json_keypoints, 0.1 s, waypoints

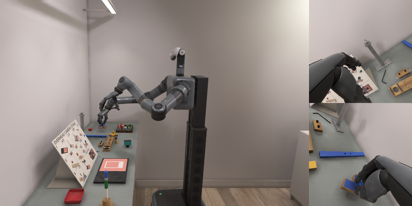R 682 -320 83, 0 1 -100, 84 55 0, 6, tips 17 36 122, 24 57 124, 6 60 124, -14 43 56. L 588 152 335, 0 0 -100, -100 0 0, 96, tips 17 13 122, 29 -106 123, 6 -107 125, -18 -107 121. Base. Camera 488 1769 716, -13 -97 -20, -99 13 3
{"right": {"points": [682.1, -320.7, 203.2, 671.4, -327.1, 83.2, 693.0, -312.9, 83.3], "thumb": [17.1, 36.2, 122.4], "index": [24.4, 57.4, 123.7], "middle": [5.6, 59.7, 123.8], "ring": [-13.6, 43.2, 56.1]}, "left": {"points": [587.7, 152.3, 454.8, 529.6, 152.2, 334.8, 645.6, 152.2, 334.7], "thumb": [16.8, 12.6, 122.0], "index": [29.1, -106.0, 123.5], "middle": [5.6, -106.9, 124.6], "ring": [-18.0, -107.0, 121.0]}, "base": [0.0, 0.0, 0.000]}

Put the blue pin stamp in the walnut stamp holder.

{"right": {"points": [625.4, -349.4, 228.9, 617.3, -355.5, 108.9, 631.9, -341.8, 108.9], "thumb": [19.1, 54.2, 115.4], "index": [23.5, 48.3, 120.7], "middle": [5.6, 49.7, 118.8], "ring": [-13.4, 42.6, 56.4]}, "left": {"points": [587.1, 151.3, 455.2, 529.1, 151.3, 335.3, 645.1, 151.3, 335.2]}}
